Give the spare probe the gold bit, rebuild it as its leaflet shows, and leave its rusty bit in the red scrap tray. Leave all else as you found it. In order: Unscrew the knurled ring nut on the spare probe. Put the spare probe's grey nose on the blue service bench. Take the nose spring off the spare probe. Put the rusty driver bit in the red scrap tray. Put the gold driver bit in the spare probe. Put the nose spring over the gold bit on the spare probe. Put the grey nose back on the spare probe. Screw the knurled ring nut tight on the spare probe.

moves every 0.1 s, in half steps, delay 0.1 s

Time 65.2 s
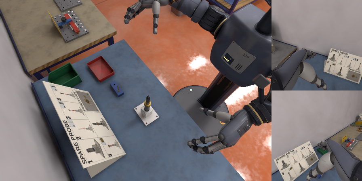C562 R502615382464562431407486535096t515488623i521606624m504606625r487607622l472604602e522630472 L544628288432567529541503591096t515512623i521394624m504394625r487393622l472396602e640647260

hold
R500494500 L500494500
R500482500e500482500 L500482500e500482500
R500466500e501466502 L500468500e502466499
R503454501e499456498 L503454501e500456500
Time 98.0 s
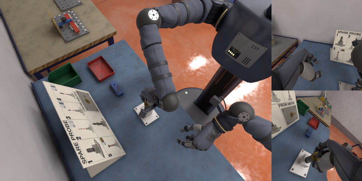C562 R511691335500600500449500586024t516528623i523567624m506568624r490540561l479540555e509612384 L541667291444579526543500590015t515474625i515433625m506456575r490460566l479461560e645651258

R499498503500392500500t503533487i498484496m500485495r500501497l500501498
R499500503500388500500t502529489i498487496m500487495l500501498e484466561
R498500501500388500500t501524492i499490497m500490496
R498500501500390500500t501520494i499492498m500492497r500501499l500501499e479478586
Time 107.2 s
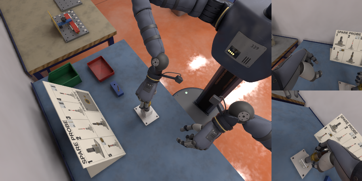C562 R511690336500600501454501411025t515527624i524567625m507567625r490541557l478541551e501607427 L541667291444579526543500590015t515474625i515433625m506456575r490460566l479461560e645651259

R500500500499440498500t501517495
R500500500499450498500t502518495i499491498m500491497e502490499
R499500498498454501500t502520495e493526509
R500500500498454501500
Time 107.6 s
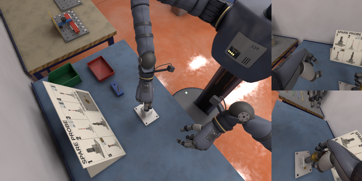C562 R511690336500600501493501400025t515527624i524567625m507567625r490543556l478542551e502602428 L541667291444579526543500590015t515474625i515433625m506456575r490460566l479461560e645651259

R500500500500452500500t502520494
R500502500500444500500t501517495i498492498m499492497
R500502500500434500500t501515496i498493498m499493498
R500500500500428500500t501513496i499494498m500494498
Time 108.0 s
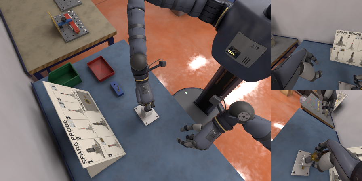C562 R511690335500600500533500406025t515527624i524567625m507567625r490543556l478542551e500613431 L541667291444579526543500590015t515474625i515433625m506456575r490460566l479461560e645651259

R500500500500414500500t500512497e493540451
R502502499500398500500
R502500499500390500500t500515496i499492498m500493497e501522407
R502500499500388500500t501517495i498492498m500492497
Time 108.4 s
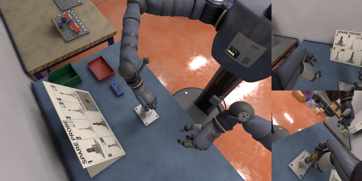C562 R511690335500600500583500444025t515527624i524567625m506567625r490543556l478542551e499623421 L541667291444579526543500591015t515474625i515433625m506456575r490460566l479461560e645651259

R502500499500388500500t501518495e515506394
R500500500500388500500
R500500500501388502500i499492498
R503500501502388504500e528494420
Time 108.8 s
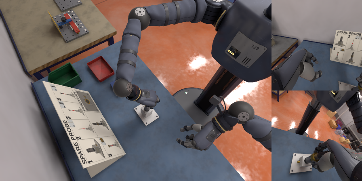C562 R511690335501600499597499523025t515527624i523567625m506567625r490543556l478542551e501625400 L541667291444579526543500590015t515474625i515433625m506456575r490460566l479461560e645651259

R503500501502388504500
R501500502501392502500t501516496i499493498m500494498e523482450
R500500500501426502500t500507498i499497499m500497499
R500500500502468504500t499500500i500501500m500501500
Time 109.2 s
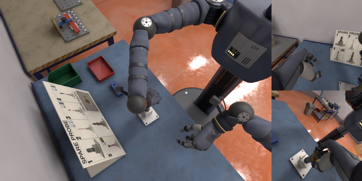C562 R511690335502600499550500587025t516526624i524566625m507567625r490543556l478542551e506623387 L541667291444579526543500590015t515474625i515433625m506456575r490460566l479461560e645651259

Rt499498500i500502500m500502500
Rt499497500i500503500m500503500
Rt499496500i500504500m500504500
Ri500502500
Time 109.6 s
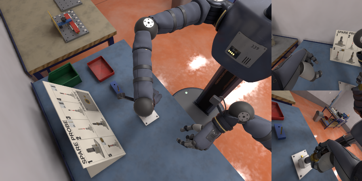C562 R511690335501600500537500593030t516524624i524569625m507569625r490543556l478542551e507622385 L541667291444579526543500590015t515474625i515433625m506456575r490460566l479461560e645651259

Ri500502500r500499504l501498502
R499500503500504500500m500501500l500499503
R499500503500538500500m500501500r500498507l501498506
R500500500500580500500l500499504e486512529
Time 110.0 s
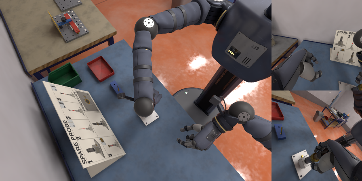C562 R511690335500600500538500592036t515521625i524572625m507572625r490542559l478541553e507622385 L541667291444579526543500590015t515474625i515433625m506456575r490460566l479461560e645651259

R498500501500604500500r500501503
R498500501500610500500r500500502l500500502e473506567 Le500502500
R499500503498612501500r500500502
R500498500498612501500e475496592
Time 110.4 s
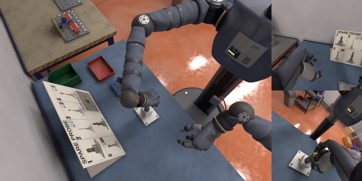C562 R511690335500600501588500547037t515521625i524572625m507573625r490542564l478540557e503625394 L541668291444579526543500590015t515474625i515433625m506456575r490460566l479461560e645651259

R500498500499612498500r500499501l500500501
R500498500499612498500r500499501e486490603
R501498502498612501500
R501498502498610501500l501500501e500470595
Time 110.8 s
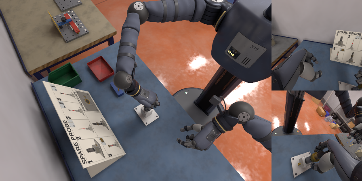C562 R511690335500600501594500466037t515521625i524572625m507573625r490540566l478539559e499624414 L541667291444579526543500590015t515474625i515433625m506456575r490460566l479461560e645652259

R503498501497598499500
R502498499498584501500
R501500497498576501500e510446529
R501498497498564501500e512430504
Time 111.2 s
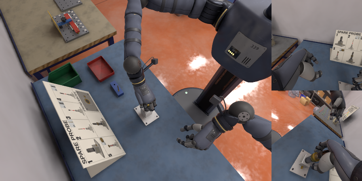C562 R511690336501600501554501416037t515521625i524572625m507573625r490540566l479539560e499617430 L541667291444579526543500590015t515474625i515433625m506456575r490460566l479461560e645651259

R502498499498554501500
R503500501500548500500e511450489
R503500501502546499500e504482498
R501500502502548499500e497516508
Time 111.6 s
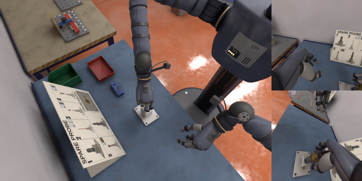C562 R511690335500600500511500401037t515521625i524572625m507573625r490540566l479539560e502604429 L541667291444579526543500590015t515474625i515433625m506456575r490460566l479461560e645651259

R498500501500558500500e490548517
R497500499498570501500e487564510
R497498499498580501500
R499498498500594500500
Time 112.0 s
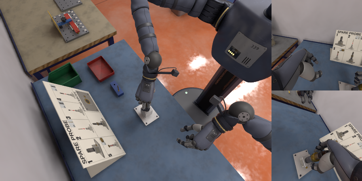C562 R511690336501600501465501406037t515521625i524572625m507573625r490540566l479539560e500612431 L541667291444579526543500590015t515474625i515433625m506456575r490460566l479461560e645651259

R501500497501606502500
R501500497501610502500e501504398
R499500498503612501500
R500500500502612499500e516508392
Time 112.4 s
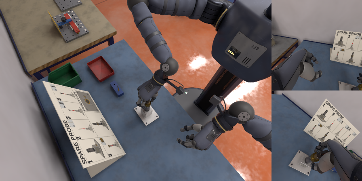C562 R511690335501600499411500455037t515521625i524572625m507573625r490540566l479539560e499616417 L541668291444579526543500590015t515474625i515433625m506456575r490460566l479461560e645651259

R503502501502612499500
R503500501502610499500e524506410
R503502501504610498500e533470413
R502500499504612498500e538456419
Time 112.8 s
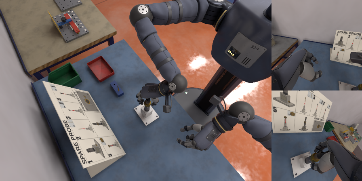C562 R511690335501600499403501526037t515521625i524572625m507573625r490540566l479539560e503618397 L541667291444579526543500590015t515474625i515433625m506456575r490460566l479461560e645651259

R501498497502602499500e535460438
R499498498502562499500
R500498500
Re503494497
